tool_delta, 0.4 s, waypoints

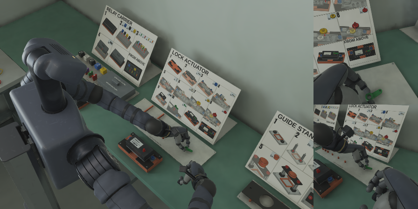R 94 1266 785, -53 81 26, 44 0 90, 15, tips 17 26 106, 17 68 108, 6 43 74, -10 40 66, -22 39 59. L 126 1354 991, 36 89 -29, -64 0 -77, 5, tips 16 -31 124, 16 -58 126, 6 -44 66, -10 -41 59, -21 -40 54. Camera 1388, 0 73 68, 100 1 0

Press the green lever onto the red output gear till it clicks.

R500500500500500500499t500500500i500500500m500500500r500500500l500500500 L504502490500500500495t500494498i500506498m500500500r500500500l500501501
